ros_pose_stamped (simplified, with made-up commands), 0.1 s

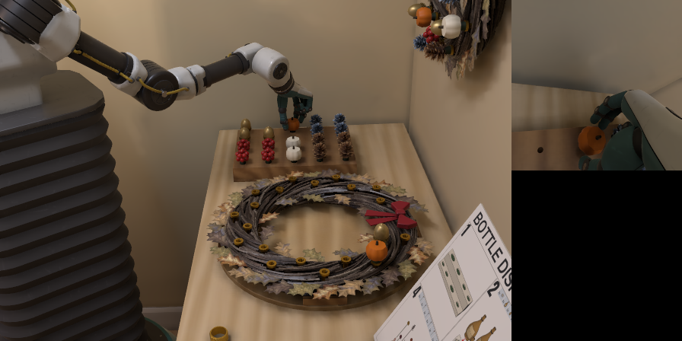R 657 -103 32, 0 0 -100, 94 35 0, 45, tips 15 17 124, 24 77 125, 6 77 125, -10 41 66, -21 39 60. Base. Camera -231 -1381 721, 45 76 -47, 84 -54 -6
pose: {position: {x: 0.6574, y: -0.1032, z: 0.0316}, orientation: {x: -0.570, y: -0.822, z: -0.001, w: 0.001}}
gripper: {position: 0.0452}
thumb: {thumb_x: 0.0152, thumb_y: 0.0168, thumb_z: 0.1243}
index: {index_x: 0.0236, index_y: 0.0770, index_z: 0.1249}
middle: {middle_x: 0.0062, middle_y: 0.0770, middle_z: 0.1252}
ring: {ring_x: -0.0098, ring_y: 0.0406, ring_z: 0.0658}
little: {little_x: -0.0215, little_y: 0.0390, little_z: 0.0596}
base: {forward: 0.0000, left: 0.0000, turn_left: 0.000}

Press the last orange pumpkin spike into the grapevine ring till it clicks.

pose: {position: {x: 0.6573, y: -0.1021, z: 0.0314}, orientation: {x: -0.570, y: -0.822, z: -0.001, w: 0.001}}
gripper: {position: 0.0449}
thumb: {thumb_x: 0.0151, thumb_y: 0.0170, thumb_z: 0.1243}
index: {index_x: 0.0235, index_y: 0.0772, index_z: 0.1249}
middle: {middle_x: 0.0062, middle_y: 0.0768, middle_z: 0.1252}
ring: {ring_x: -0.0098, ring_y: 0.0407, ring_z: 0.0654}
little: {little_x: -0.0213, little_y: 0.0390, little_z: 0.0596}
base: {forward: 0.0001, left: 0.0001, turn_left: 0.000}
